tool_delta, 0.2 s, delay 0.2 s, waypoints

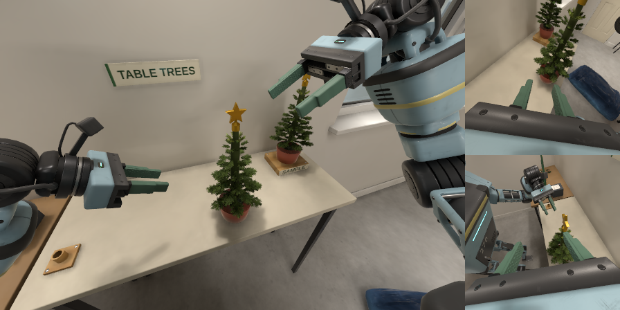R 98 94 289, -78 58 -24, -31 -1 95, 80. L -165 262 255, 65 58 49, 61 -1 -79, 40. Base. Head -13 37. Camera 1290, 0 60 80, 100 0 0

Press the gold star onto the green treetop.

R500495497501499501500 L500499500500500500500 B500500500 E500501
